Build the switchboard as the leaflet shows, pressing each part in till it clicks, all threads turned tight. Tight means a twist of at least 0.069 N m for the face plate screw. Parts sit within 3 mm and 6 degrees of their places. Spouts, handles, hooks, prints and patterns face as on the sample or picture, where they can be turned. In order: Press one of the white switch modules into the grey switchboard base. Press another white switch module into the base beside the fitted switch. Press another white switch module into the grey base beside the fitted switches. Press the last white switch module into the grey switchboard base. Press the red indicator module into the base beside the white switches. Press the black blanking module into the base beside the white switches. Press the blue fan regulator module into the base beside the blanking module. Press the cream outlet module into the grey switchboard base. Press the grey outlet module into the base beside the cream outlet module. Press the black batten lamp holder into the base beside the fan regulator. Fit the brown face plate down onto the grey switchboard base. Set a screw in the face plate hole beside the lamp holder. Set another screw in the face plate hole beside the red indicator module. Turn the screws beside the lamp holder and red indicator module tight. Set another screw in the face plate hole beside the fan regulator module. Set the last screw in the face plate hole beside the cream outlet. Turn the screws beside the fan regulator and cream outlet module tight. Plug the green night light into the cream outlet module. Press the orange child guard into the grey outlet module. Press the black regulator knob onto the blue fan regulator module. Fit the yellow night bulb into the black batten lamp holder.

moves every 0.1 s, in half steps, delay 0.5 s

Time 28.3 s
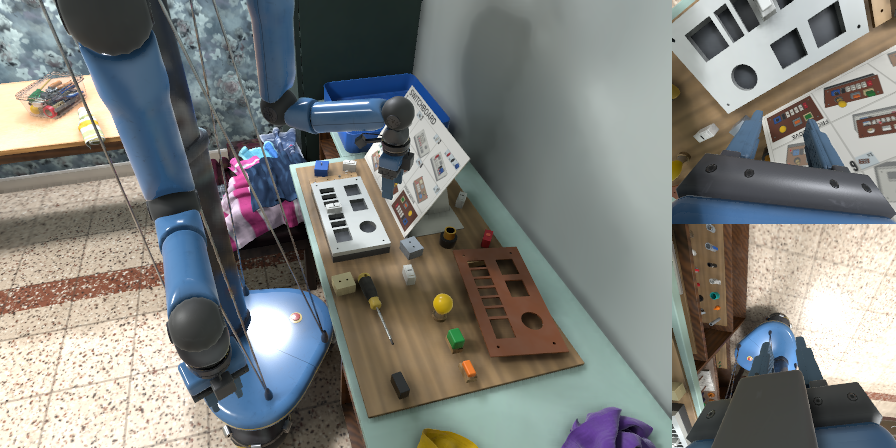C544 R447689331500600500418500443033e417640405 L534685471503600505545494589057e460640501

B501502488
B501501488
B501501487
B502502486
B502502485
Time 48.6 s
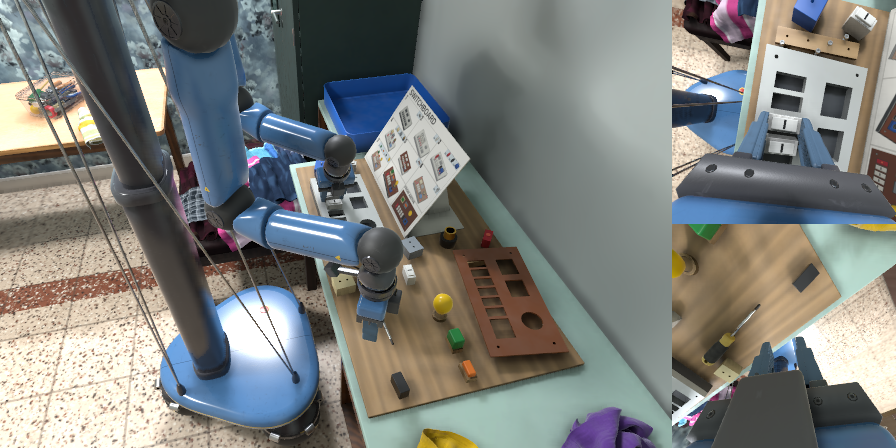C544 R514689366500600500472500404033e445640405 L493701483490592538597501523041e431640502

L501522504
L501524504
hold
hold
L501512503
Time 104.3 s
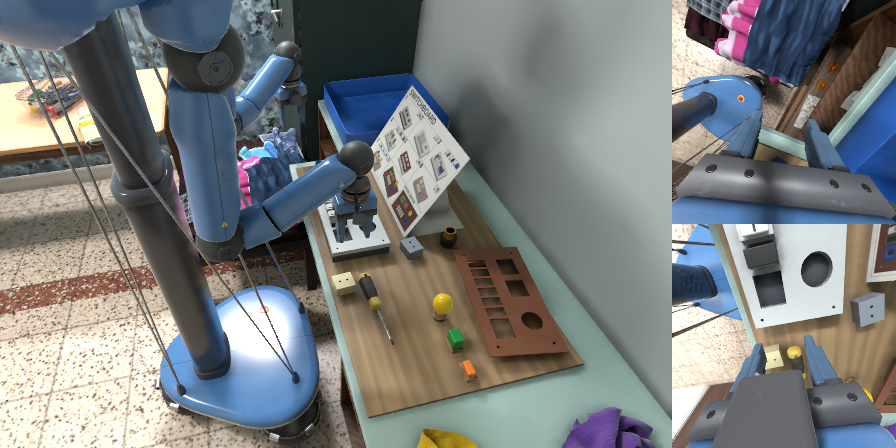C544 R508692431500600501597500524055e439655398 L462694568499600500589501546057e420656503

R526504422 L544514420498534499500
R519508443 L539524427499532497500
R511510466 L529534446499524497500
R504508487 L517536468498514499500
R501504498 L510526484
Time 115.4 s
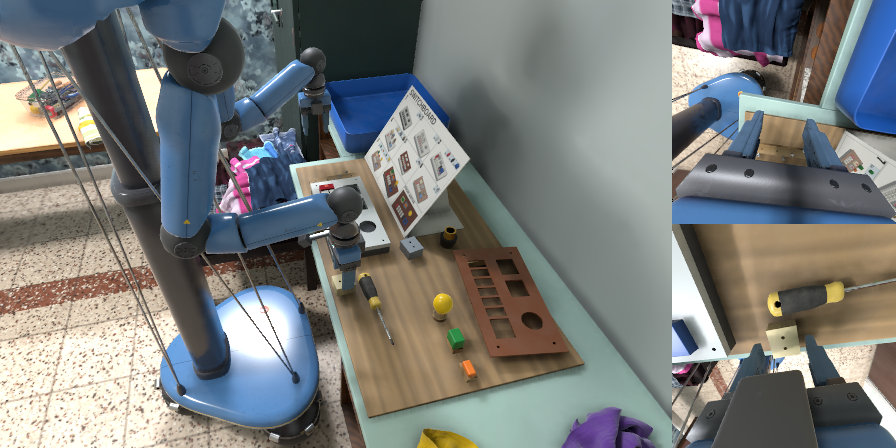C544 R501707414500600500530500404058e422652397 L480692553500600500597500523055e420656505

R500526500
R500516500
hold
R500502500
R500500500500500500460
R500500500500500500460
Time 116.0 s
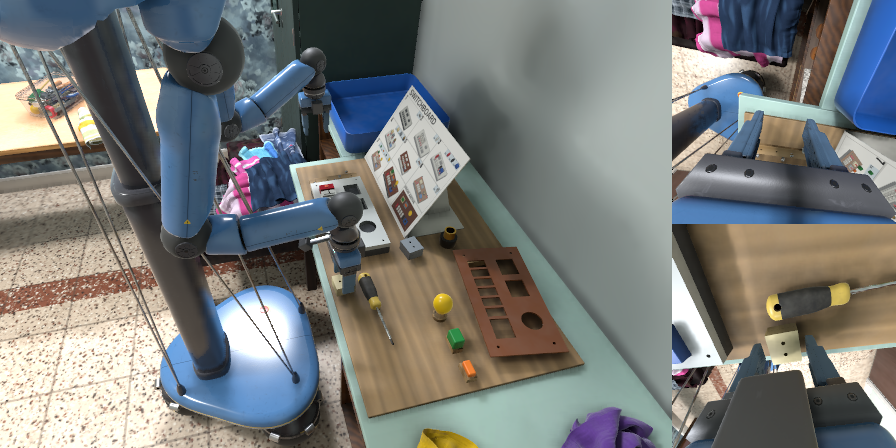C544 R501711414500600500530500404058e423652397 L480692553500600500597500523055e420656505

R500500500500500500460
R500500500500500500460
R500500500500500500490
R500500500500500500490
R500500500500500500490
hold
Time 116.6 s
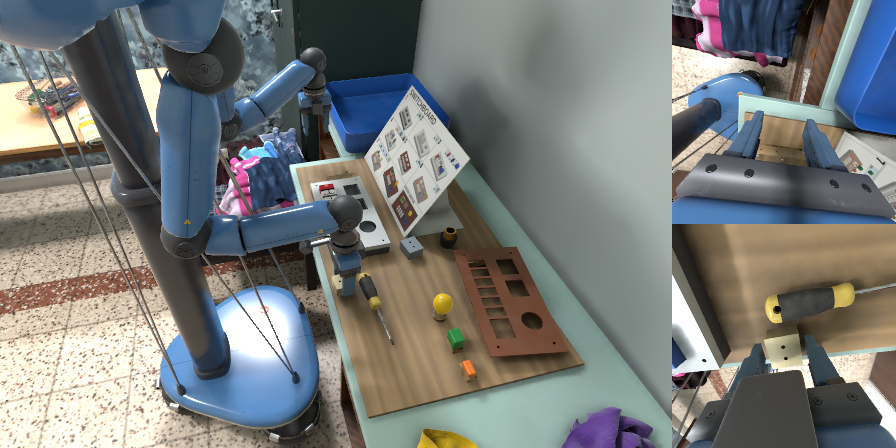C544 R501712414500600500530500404051e423652397 L480692553500600500597500523055e420656505

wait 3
R500482500
R500462500
R500440500
R499424502500498500500
R501426517500490500500
R503440535500482500500
R504468550499474502500
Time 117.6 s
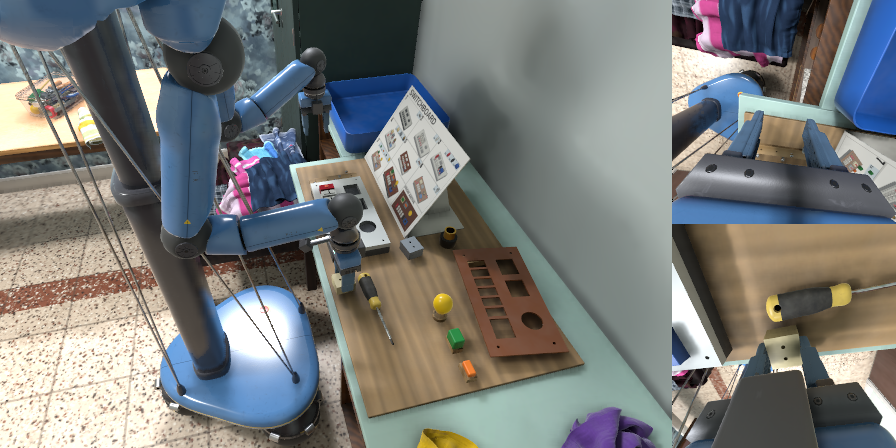C544 R501710414500600500530500404042e423652397 L480692553500600500597500523055e420656505

R506490563499468502500
R505500567500466500500
R506500570502464501500
R506500570502464501500
R505500567502466501500
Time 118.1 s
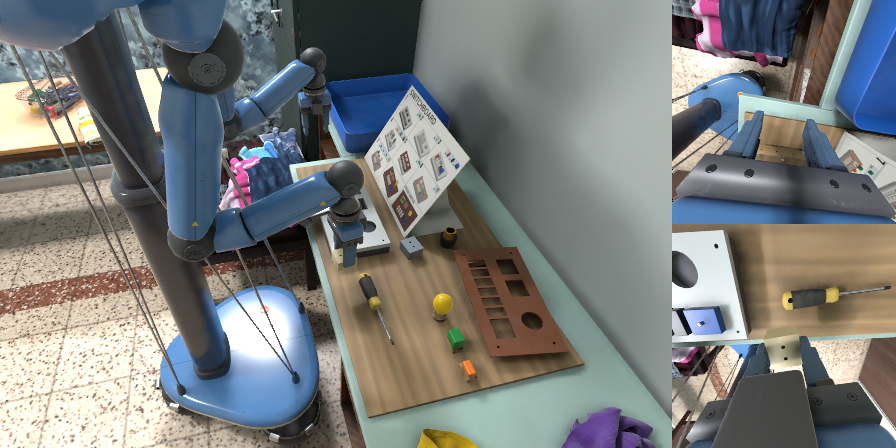C544 R501692419501600500539500408042e426653396 L480692553500600500597500523055e420656505

R505500567500466500500
R505498567500464500500
R507498568502464501500
R506500570502466501500
R504500569500466500500
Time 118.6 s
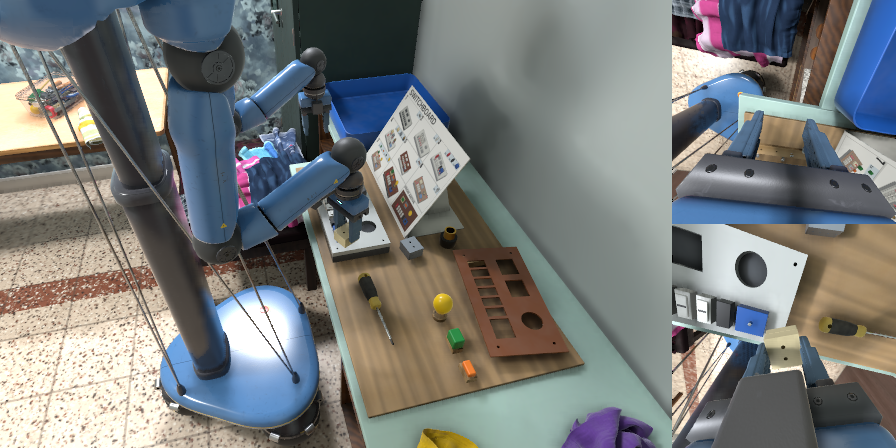C544 R503692438500600500567500426042e438655396 L480692553500600500597500523055e420656505

R505498567500464500500
R507498568502464501500
R507498568502466501500
R505498567502466501500
R504500569501464498500
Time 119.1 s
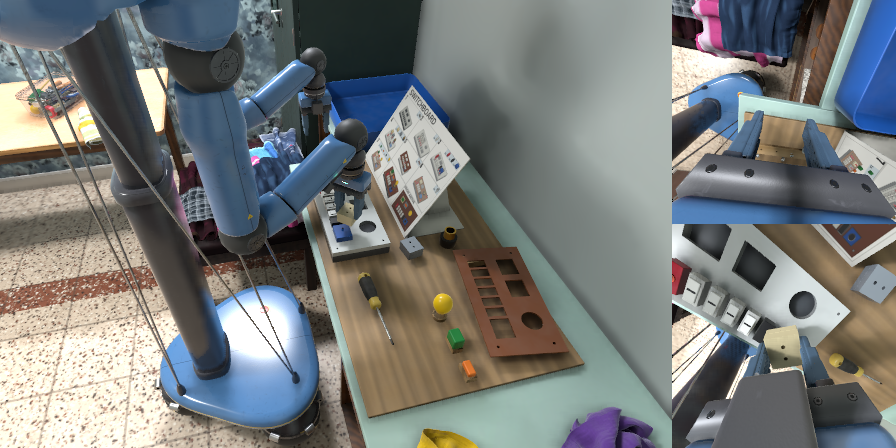C544 R505692457500600499588500453042e449656403 L480692553500600500597500523055e420656505

R504500569501464498500
R507502568502466501500
R507512568502466501500
R506520565500466500500
R503530547500474500500
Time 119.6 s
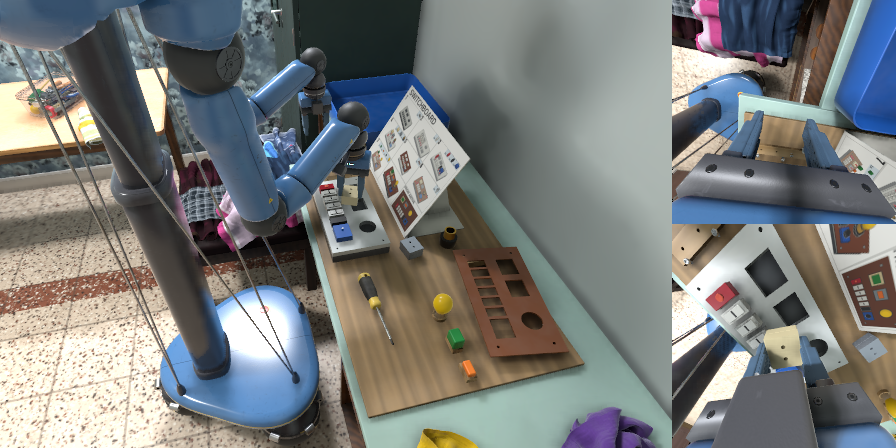C544 R506692478500600500599500489042e459654417 L480692553500600500597500523055e420656505

R502536530500484500500
R499528515
R501512504503498499500
R501504498
hold
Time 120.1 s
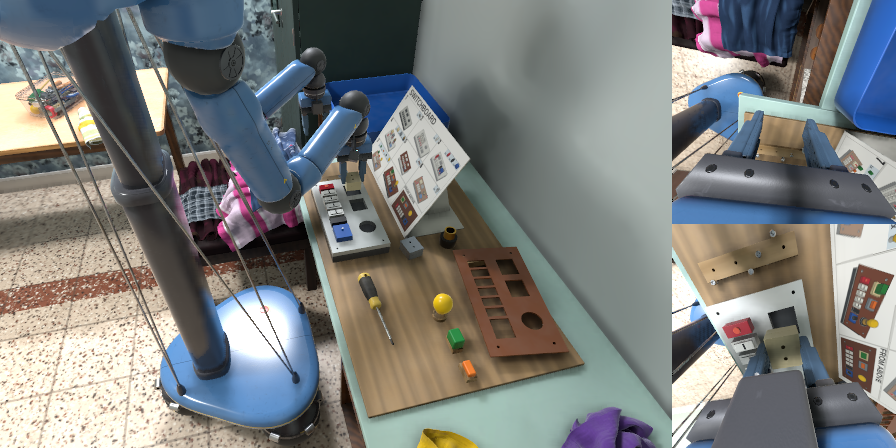C544 R508695495500600499598500518042e465651428 L480692553500600500597500523055e420656505

hold
hold
R500504500
R500508500
R500512500
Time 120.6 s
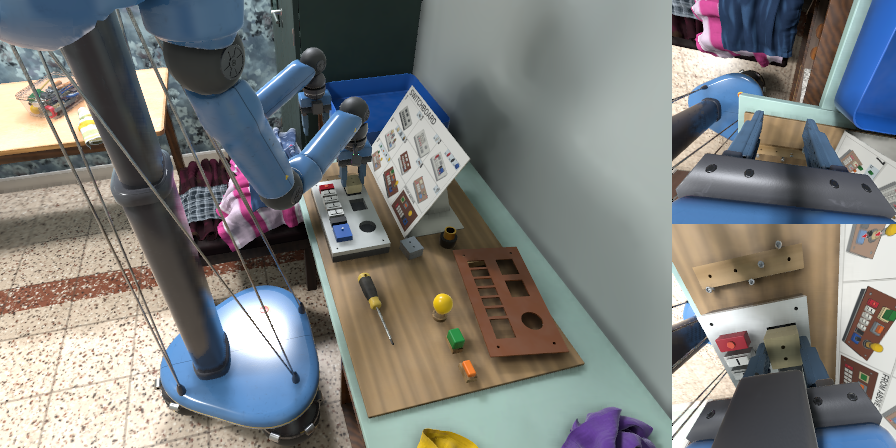C544 R508701498500600500597500524042e466650430 L480692553500600500597500523055e420656505

R500514500
R500516500
R500520500
R500522500
R500522500
R500524500
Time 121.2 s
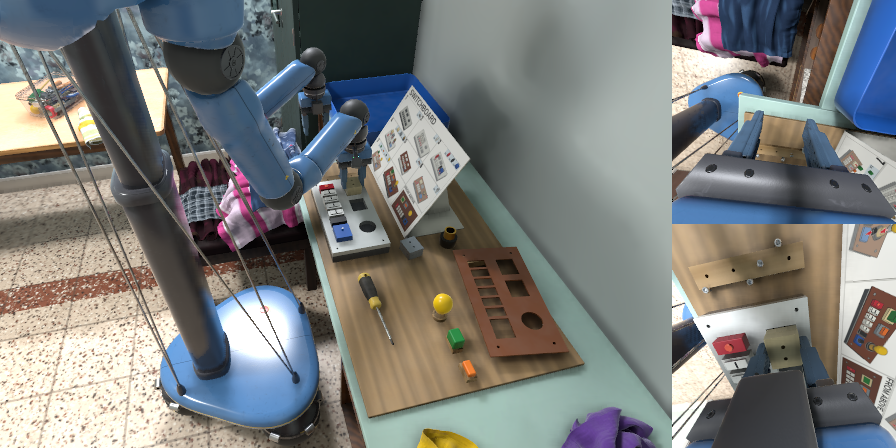C544 R508703498500600500597500524042e466650430 L480692553500600500597500523055e420656505

R500530500
hold
hold
hold
R501516498
